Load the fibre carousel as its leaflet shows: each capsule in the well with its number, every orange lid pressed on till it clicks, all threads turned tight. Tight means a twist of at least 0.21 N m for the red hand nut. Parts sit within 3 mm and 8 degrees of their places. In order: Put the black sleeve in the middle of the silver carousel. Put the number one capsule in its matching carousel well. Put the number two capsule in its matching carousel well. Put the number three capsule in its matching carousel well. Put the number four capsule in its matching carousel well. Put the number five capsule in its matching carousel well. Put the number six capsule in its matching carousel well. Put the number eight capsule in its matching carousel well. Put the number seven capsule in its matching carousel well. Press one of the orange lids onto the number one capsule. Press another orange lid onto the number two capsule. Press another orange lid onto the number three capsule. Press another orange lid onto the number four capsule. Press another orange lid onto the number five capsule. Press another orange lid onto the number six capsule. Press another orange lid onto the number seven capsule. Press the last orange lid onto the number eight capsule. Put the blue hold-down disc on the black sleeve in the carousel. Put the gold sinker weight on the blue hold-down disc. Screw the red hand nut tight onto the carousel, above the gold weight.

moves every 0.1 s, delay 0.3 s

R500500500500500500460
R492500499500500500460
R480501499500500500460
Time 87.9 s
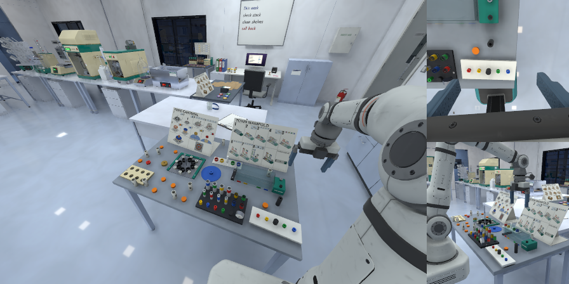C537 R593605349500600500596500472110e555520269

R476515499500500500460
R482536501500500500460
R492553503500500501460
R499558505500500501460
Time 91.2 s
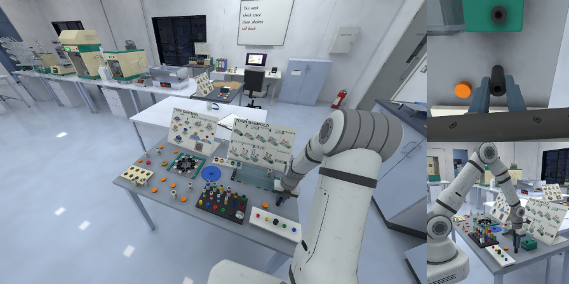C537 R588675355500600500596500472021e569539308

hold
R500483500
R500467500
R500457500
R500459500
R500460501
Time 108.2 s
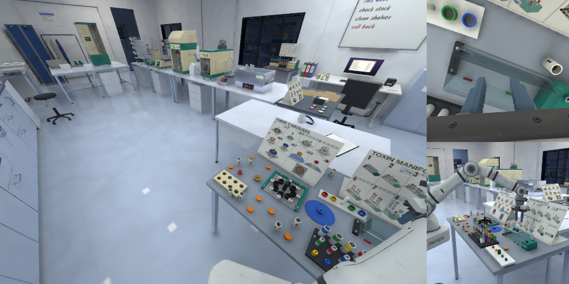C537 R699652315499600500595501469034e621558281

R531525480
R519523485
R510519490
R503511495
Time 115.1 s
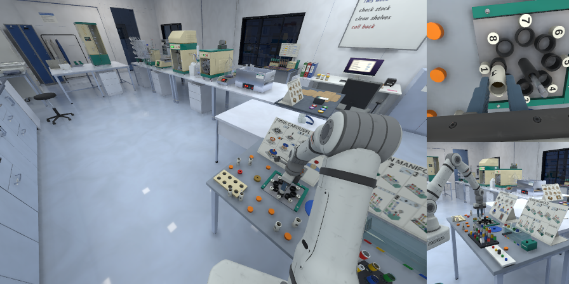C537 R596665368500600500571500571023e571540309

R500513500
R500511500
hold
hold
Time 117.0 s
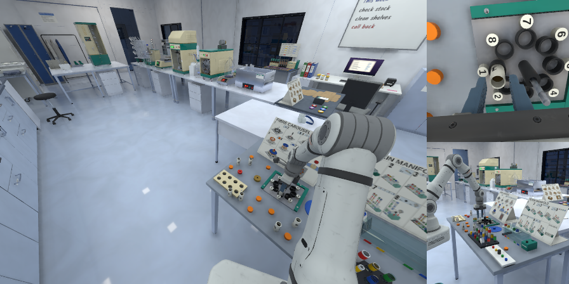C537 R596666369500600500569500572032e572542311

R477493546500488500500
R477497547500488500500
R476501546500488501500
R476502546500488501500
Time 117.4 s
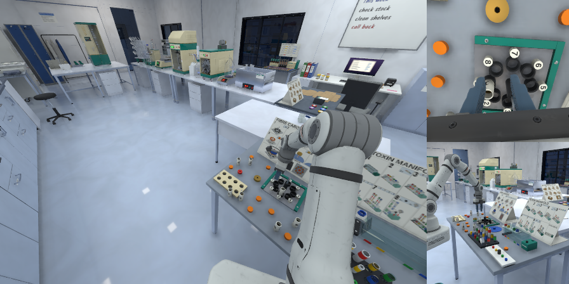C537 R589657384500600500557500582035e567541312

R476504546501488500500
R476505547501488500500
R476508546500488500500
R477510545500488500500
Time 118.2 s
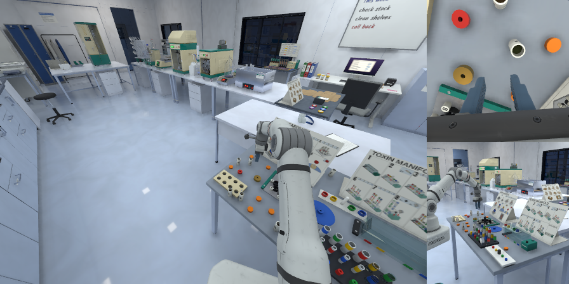C537 R569660421500600499526501597035e558565335

R498510505
hold
hold
hold
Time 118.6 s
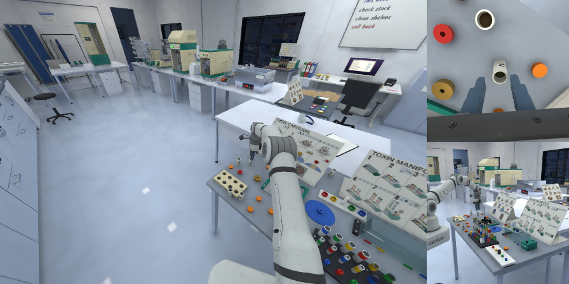C537 R565667429500600500516500599035e556578342

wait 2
R500508501
R500517501
R500520501
R500514501
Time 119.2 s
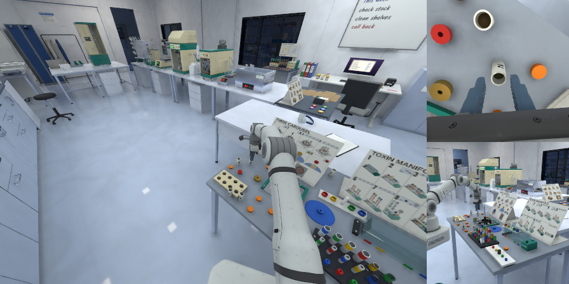C537 R565667430500600500516500599035e556579342

R500506500
hold
hold
R500500500500500500482
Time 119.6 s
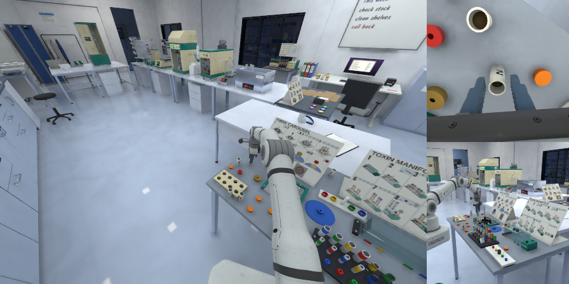C537 R565674430500600500516500599035e556582344

R500500500
hold
hold
hold
hold
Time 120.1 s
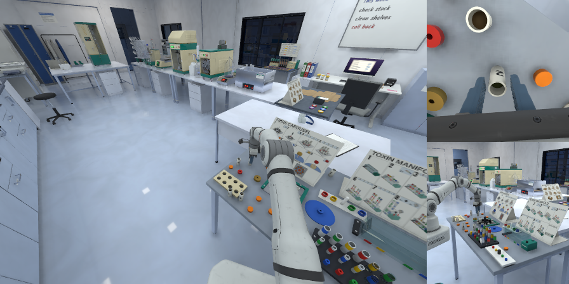C537 R565675430500600500516500599033e556583344

hold
R500500500500500500494
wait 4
R502486497
R505471492500499500500
R512460481500498500500
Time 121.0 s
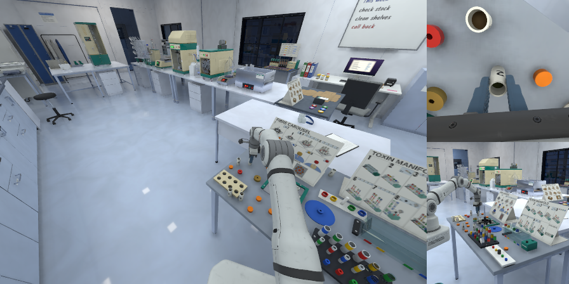C537 R565675430500600500516500599022e556583344

R518461470
R524464462499498501500
R526468458499497501500
R527472456500497500500
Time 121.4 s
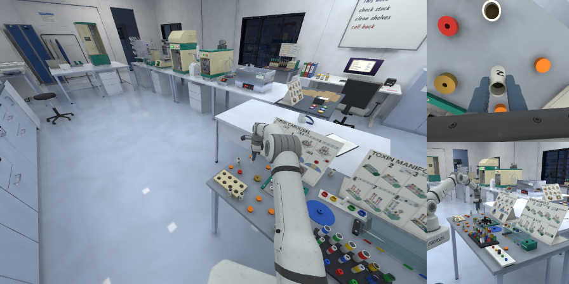C537 R567665427500600500514500599022e557574340

R527473455
R527473455499498500500
R528473455499498500500
R528474455499497500500
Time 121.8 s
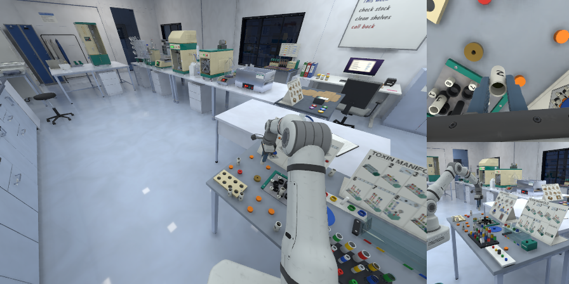C537 R579651408500600501511499599022e561555327

R528474455
R528476455499498500500
R528481455499497500500
R527500457
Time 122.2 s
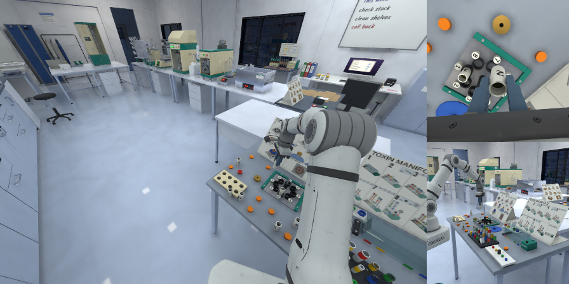C537 R589642392500600501508500600022e565541313

R524521461500498500500
R517541472500498500500
R511550482500497499500
R506552491
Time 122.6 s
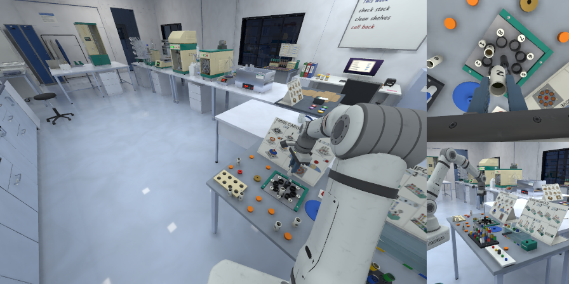C537 R600635374500600500505500600022e568533300

R503548495500498500500
R501537498
R500526499500499500500
R500513500
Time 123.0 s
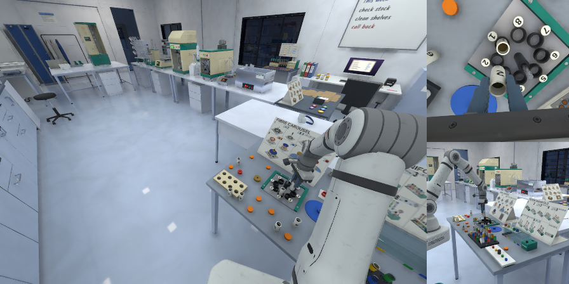C537 R605656365500600500501500600022e573536302

hold
hold
hold
hold
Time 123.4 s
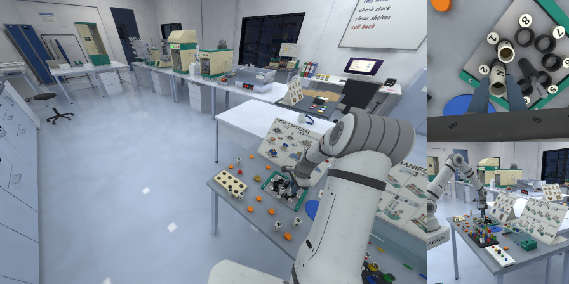C537 R606666365500600500500500600022e576541307

R500505500
R499510500
R499514500
R500514500
R500512500
R500510500
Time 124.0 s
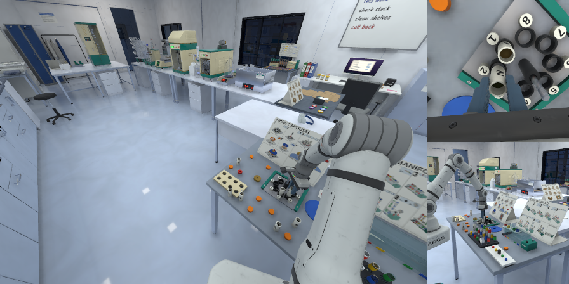C537 R606668365500600500500500600022e576542309

hold
R500502500
hold
hold
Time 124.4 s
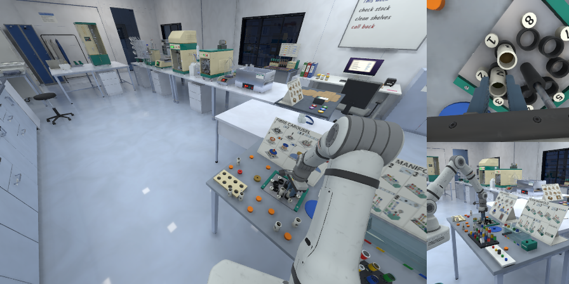C537 R605673365500600500500500600022e578544311

R500500500500500500510
hold
hold
hold
hold
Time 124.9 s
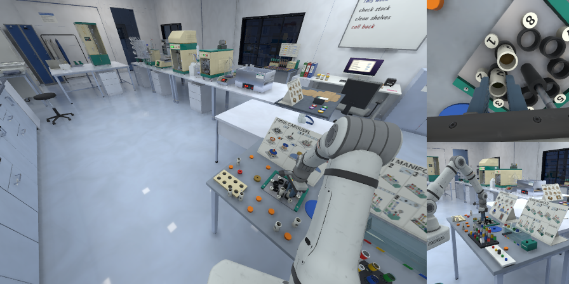C537 R605673365500600500500500600023e578545311

hold
R500486500
R498472500500501500500
R487463500500507500500
R474464501500513500500
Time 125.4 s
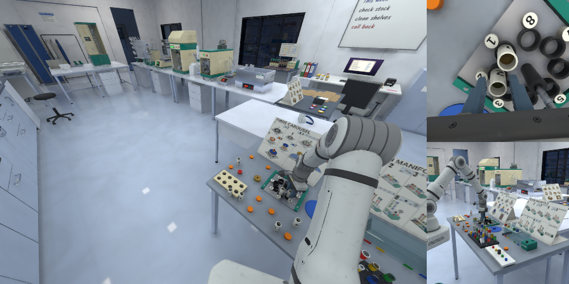C537 R605673365500600500500500600032e578545311

R460473503500517500500
R452483502500518500500
R448491502499518500500
R447495502499517500500
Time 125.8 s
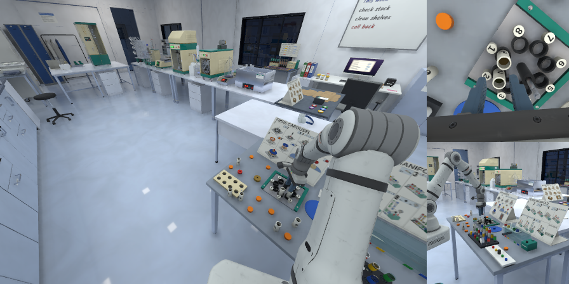C537 R599659365500600500512500599032e572538305

R446499503500517500500
R446501503500518500500
R446502502500518501500
R447503502500518501500
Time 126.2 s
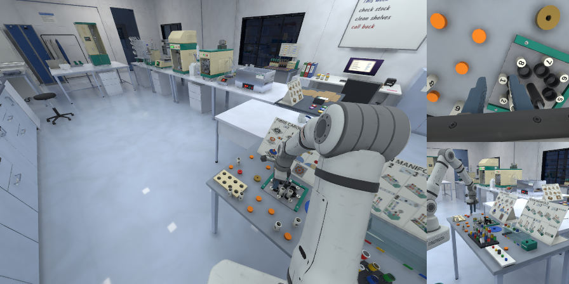C537 R577656366501600500536500593032e561533302

R447504502500518501500
R446506503500518500500
R446508503500518500500
R448510503500517500500
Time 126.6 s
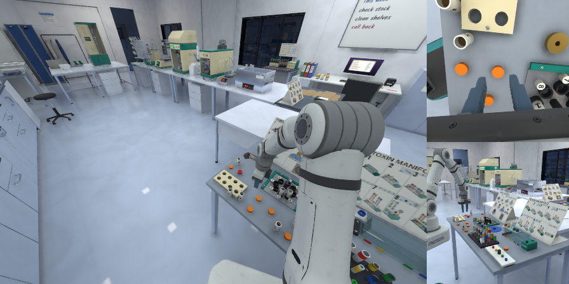C537 R555657367500600500559500581032e551532303

R453513502500516501500
R460515501500515501500
R473517501500512501500
R485516501500508500500
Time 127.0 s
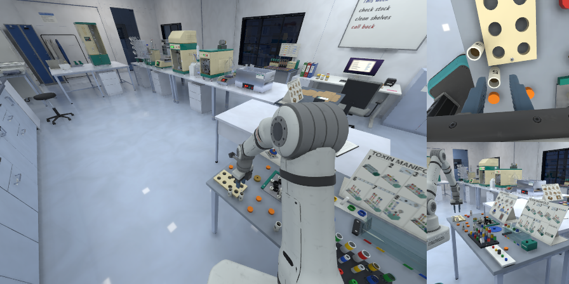C537 R534660368501600500577500564032e541534305

R494510500
hold
R500500500501500501500
hold
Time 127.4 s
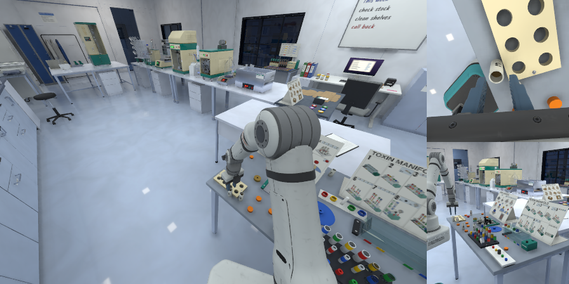C537 R524667369501600499586500552032e535538310

R500500500
R500501500
R500509499
R501518499
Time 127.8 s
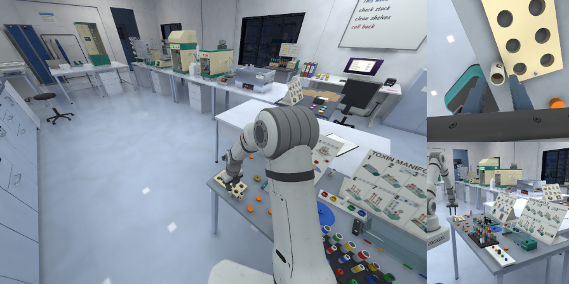C537 R524667369500600500586500552032e535538310

R500519499
R500515500
R500507500
hold
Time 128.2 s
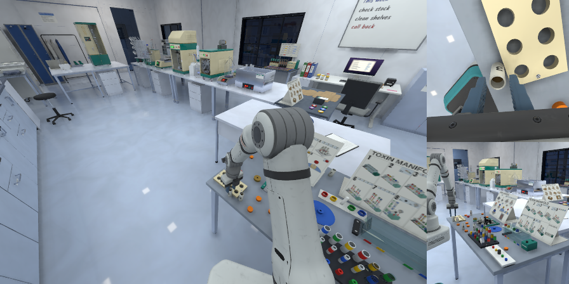C537 R524672368500600500586500552032e534539312

R500500500
R500500500500500500485
hold
hold
hold
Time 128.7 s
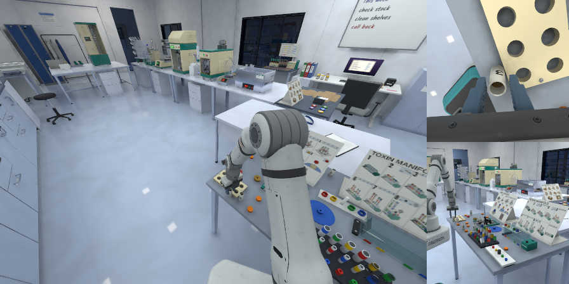C537 R524675368500600500586500552032e534542315

hold
hold
R500500500500500500493
R500500500500500500504
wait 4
R500486500
R501471500500501500500
R509458500500507500500
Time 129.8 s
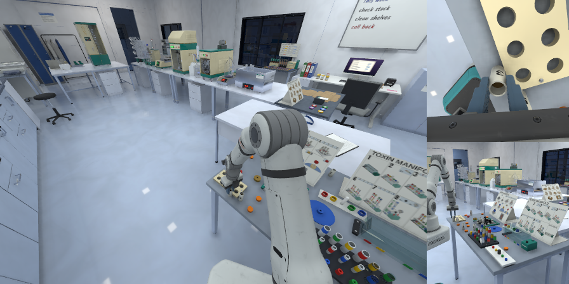C537 R524675369500600500586500552023e534542315

R519455500500513500500
R532458500500516500500
R542465500499516500500
R549473500499517499500
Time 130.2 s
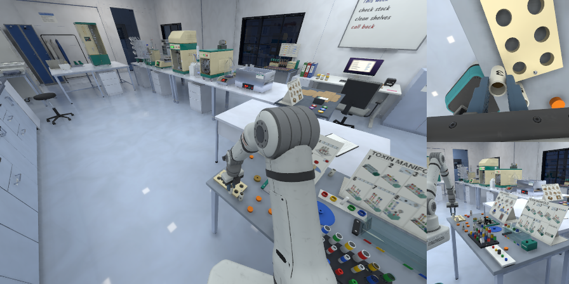C537 R524667369500600500586500551023e536537309

R551478501500517499500
R552481500500517499500
R553482500500516500500
R554483500500516500500
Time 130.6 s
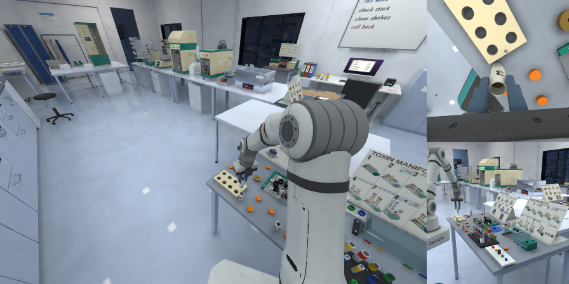C537 R541650369499600500596501527023e544530300

R554483500500517499500
R553482499500517499500
R553482500500516499500
R553483501500516500500
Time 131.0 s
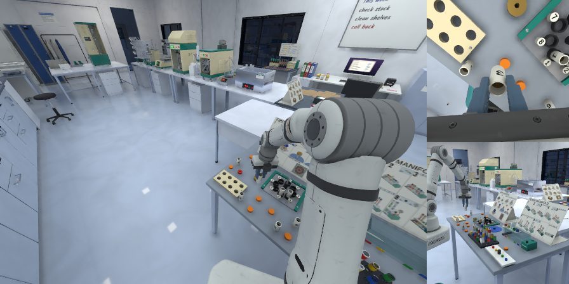C537 R559644369499600500600501507023e552528296

R554484500499517500500
R554490500499517499500
R553498500500516499500
R547516500500516499500
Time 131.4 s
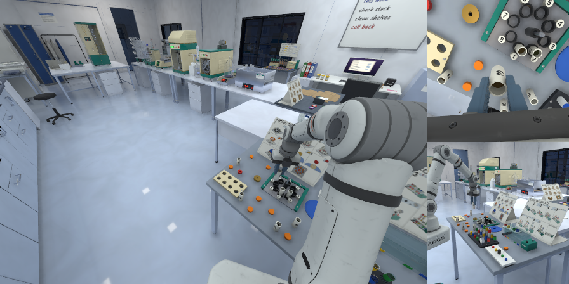C537 R584636369500600500598501481023e560528294

R540532500500517500500
R528545500500517500500
R518550500500516499500
R510550499500515499500
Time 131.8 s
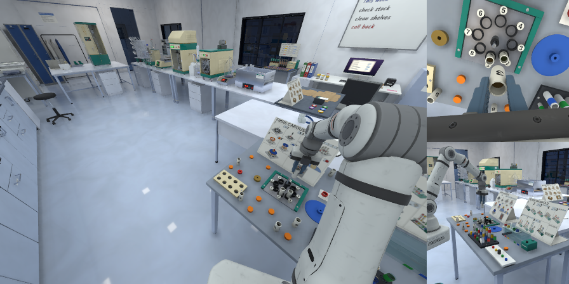C537 R603633369500600500592500461023e569532296

R505546499500514499500
R502536499501511500500
R500524500501507500500
R500512500
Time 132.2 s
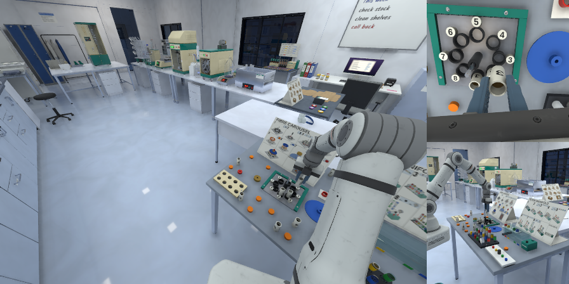C537 R614654369500600499579500438023e578540305

R500505500500501500500
R500500500
hold
hold
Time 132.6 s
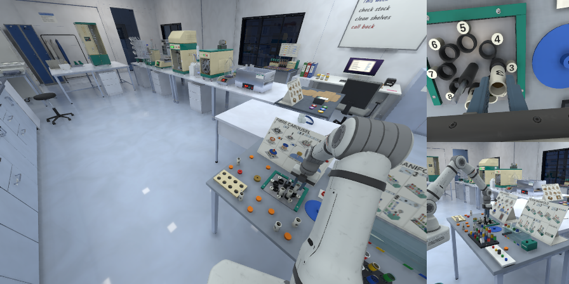C537 R615666369500600500571500430023e581545310

hold
R499504499
R499510498
R499514499
R500515499
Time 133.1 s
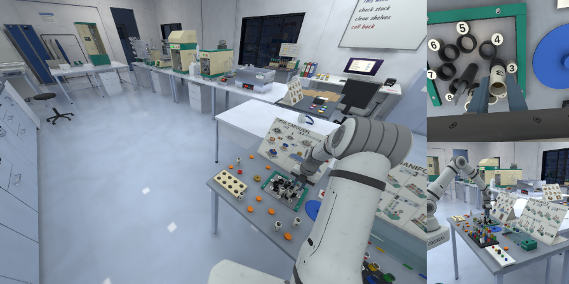C537 R615666369500600500571500430023e581545310

R500513500
R500510500
hold
hold
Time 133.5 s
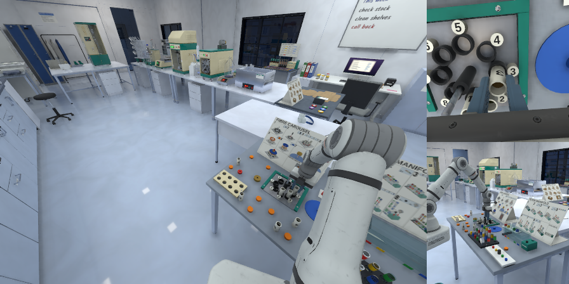C537 R614671368500600500571500430023e582547312

hold
R500500499500500500510
R500500499500500500509
hold
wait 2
